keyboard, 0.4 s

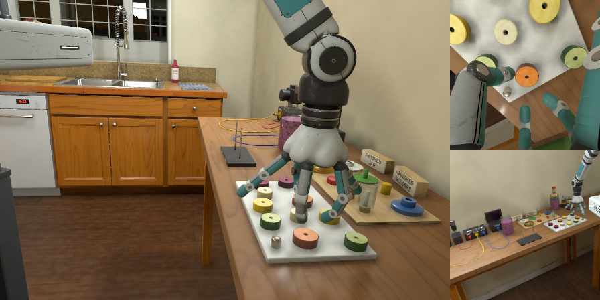R 160 258 517, 0 100 0, 15 0 -99, 55, tips 0 -36 147, 113 -37 129, 21 28 146, -21 28 146, -113 -37 129. Camera 341, 2 30 95, 100 -5 0

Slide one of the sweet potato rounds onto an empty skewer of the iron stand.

> d2 f39 s3 x3 thumb 0 3 0 middle -1 -2 1 ring 1 -2 1
